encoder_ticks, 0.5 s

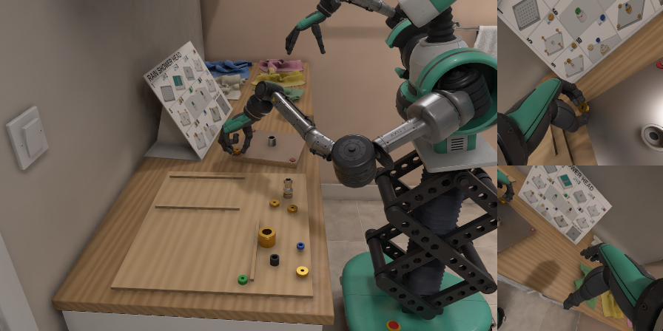R joints 75 99 -35 131 -88 80 -143, 400 -328 239, 0 0 -100, 100 0 0, 96, tips 15 -12 123, 21 106 124, 4 106 125, -13 107 122, -28 104 102. L joints 71 26 -60 92 38 -78 45, 606 45 37, 0 -1 -100, -99 17 0, 23, tips 16 -29 123, 23 -68 124, 5 -66 124, -10 -40 60, -21 -40 54. Torso joints 212. Base. Camera 446 1185 625, 10 -87 -49, -100 -10 -3
2900,3172,1651,3543,1047,2963,417,96,15,-12,123,21,106,124,4,106,125,-13,107,122,-28,104,102,2851,2349,1361,3098,2485,1157,2559,23,16,-29,123,23,-68,124,5,-66,124,-10,-40,60,-21,-40,54,212,0,0,2048

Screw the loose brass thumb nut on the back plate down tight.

2900,3169,1652,3545,1044,2966,421,96,15,-12,123,21,106,124,4,106,125,-13,107,122,-28,104,102,2858,2299,1346,3079,2391,1046,2749,18,15,-34,123,23,-65,124,6,-62,124,-10,-40,65,-21,-39,59,212,0,0,2048
